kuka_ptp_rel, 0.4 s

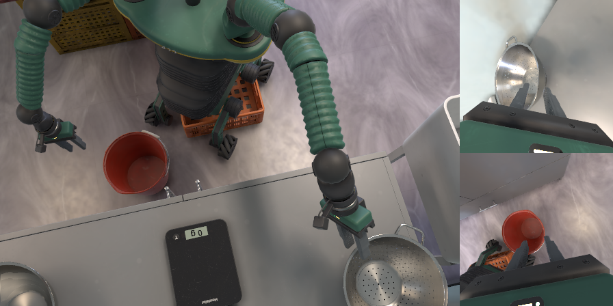R joints 12 67 6 72 8 41 -47, 595 -221 547, 3 19 -98, 53 -83 -14, 40. L joints 52 43 21 56 -36 44 -49, 563 715 930, 37 58 -73, -27 -68 -68, 37. Torso joints 422. Camera 718 469 1857, -25 -13 -96, -43 90 -1

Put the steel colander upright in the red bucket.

R: PTP_REL {A1 0.06, A2 -0.03, A3 0.03, A4 0.07, A5 0.01, A6 -0.04, A7 -0.05}
L: PTP_REL {A1 -1.08, A2 5.32, A3 -0.55, A4 -6.02, A5 -0.26, A6 0.30, A7 -0.86}
